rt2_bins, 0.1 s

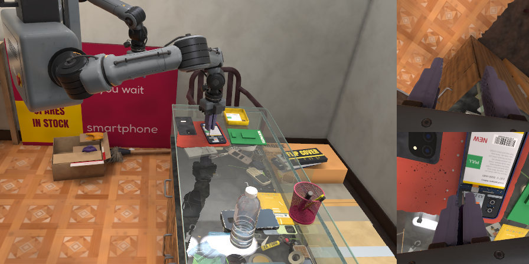R 549 -256 1020, 0 0 -100, 100 -2 0, 9. L 475 252 1061, 0 -1 -100, 100 0 0, 50. Base. Camera -258 -1244 1723, 52 69 -50, 82 -56 9

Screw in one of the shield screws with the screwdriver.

0 128 128 128 128 128 84 255 128 128 128 128 128 128 119 128 128 128
